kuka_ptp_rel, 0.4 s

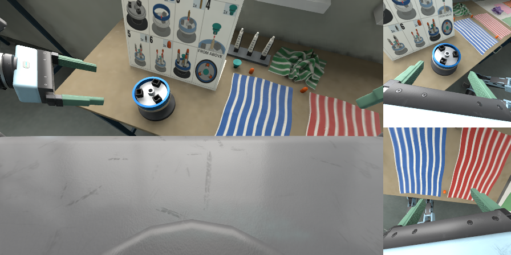R joints 39 98 18 132 115 -105 46, 311 -390 1054, 0 0 -100, 0 -100 0, 110. L joints 118 91 -88 132 118 -45 -36, 409 255 989, 32 -72 -62, -92 -40 -1, 108. Torso joints 383. Base. Head 0 69. Camera 178 -1 1259, 36 0 -93, 0 -100 0

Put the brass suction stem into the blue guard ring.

R: PTP_REL {A1 0.15, A2 -0.26, A3 -0.06, A4 -0.02, A5 -0.10, A6 -0.23, A7 -0.01}
L: PTP_REL {A1 -0.61, A2 -5.40, A3 0.77, A4 -1.00, A5 -0.20, A6 -0.32, A7 0.16}
SET_base({forward 13.1, left -5.2, turn_left 4.34})
